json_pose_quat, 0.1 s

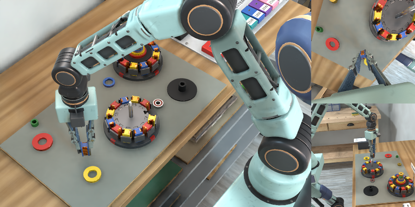R 481 202 91, 1 1 -100, -68 -73 -1, 19. Base. Camera -117 623 1106, 41 -49 -77, -77 -64 0
{"arm": {"position": [0.481, 0.202, 0.091], "rotation": [0.003, -0.931, 0.365, -0.002], "gripper": 0.019}, "base": [0.000, 0.000, 0.000]}

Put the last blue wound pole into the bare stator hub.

{"arm": {"position": [0.458, 0.179, 0.120], "rotation": [0.001, -0.936, 0.351, 0.000], "gripper": 0.000}}
